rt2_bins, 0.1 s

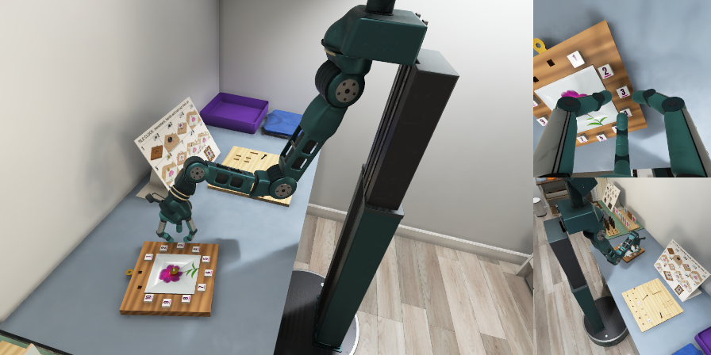R 472 209 84, 1 0 -100, -62 -78 0, 36, tips 0 -27 153, 23 13 152, -22 13 152. Base. Camera 118 841 857, 12 -79 -60, -97 -21 9

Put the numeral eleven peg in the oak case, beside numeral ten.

0 125 105 128 129 128 126 193 128 128 128 128 128 128 128 128 128 128 128 128
